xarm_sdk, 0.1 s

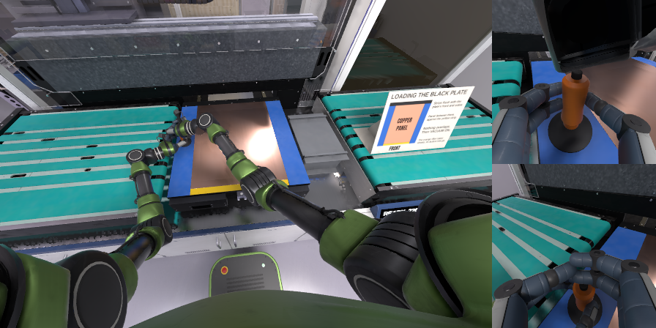R 756 277 284, 70 60 -38, 65 -76 0, 0, tips 0 -6 129, 12 4 130, -12 4 130. L 748 263 219, 91 -39 -17, -39 -92 0, 22, tips 0 20 145, 12 -19 146, -12 -19 146. Base. Camera 106 -6 842, 56 -6 -83, -11 -99 0
right.set_servo_cartesian([755.5, 277.1, 283.9, -179.5, -67.9, 40.1])
right.set_gripper_position(0)
right.move_thumb(0.0, -5.8, 128.7)
right.move_index(11.5, 3.8, 130.2)
right.move_middle(-11.5, 3.7, 130.3)
left.set_servo_cartesian([748.1, 262.8, 219.0, -179.5, -80.1, -23.8])
left.set_gripper_position(148)
left.move_thumb(0.0, 20.0, 144.8)
left.move_index(11.5, -19.5, 146.0)
left.move_middle(-11.5, -18.8, 145.9)
base.move(0.0, 0.0, 0.0)

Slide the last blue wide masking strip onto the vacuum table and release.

right.set_servo_cartesian([754.7, 276.5, 273.8, -179.5, -67.9, 40.1])
right.move_thumb(0.0, -5.3, 128.9)
right.move_index(11.5, 2.6, 129.6)
right.move_middle(-11.5, 2.6, 129.8)
left.set_servo_cartesian([748.1, 262.4, 218.7, -179.7, -80.1, -23.5])
left.set_gripper_position(49)
left.move_thumb(0.0, -8.1, 131.8)
left.move_index(11.5, 4.8, 135.8)
left.move_middle(-11.5, 6.1, 134.9)
base.move(0.0, 0.1, 0.0)
